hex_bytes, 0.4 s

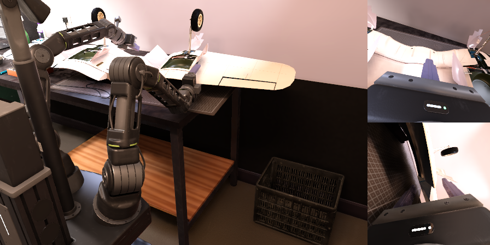R 38 523 1387, 32 -9 94, -1 -100 -9, 82. L -261 448 1626, 35 56 75, 91 0 -42, 0. Camera 1249, -2 48 88, 100 5 0

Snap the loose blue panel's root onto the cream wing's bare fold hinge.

7217F77AA8297FD8204127DA805857800800800FFF
